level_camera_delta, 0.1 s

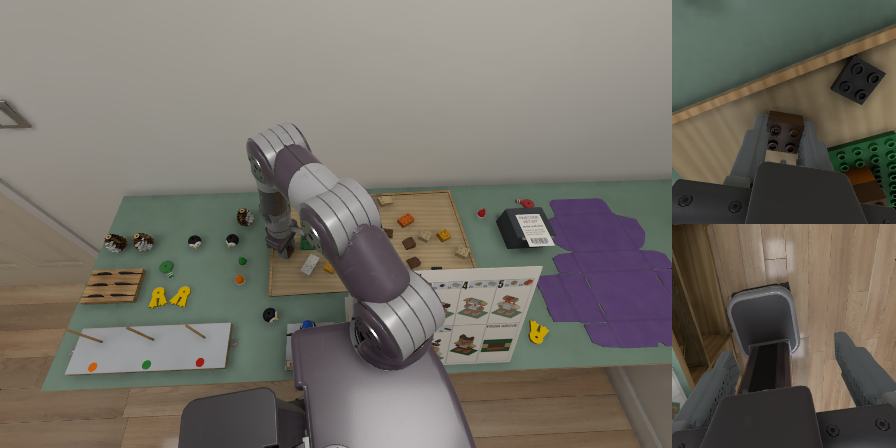R 389 629 -178, 0 100 0, 16 0 -99, 94. L -152 841 451, 0 100 1, 47 0 88, 31. Base. Head 81 57. Camera 868, 0 84 55, 100 0 0

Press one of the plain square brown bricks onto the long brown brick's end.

R500500500 L500500500500500500490 B500500500 E499500
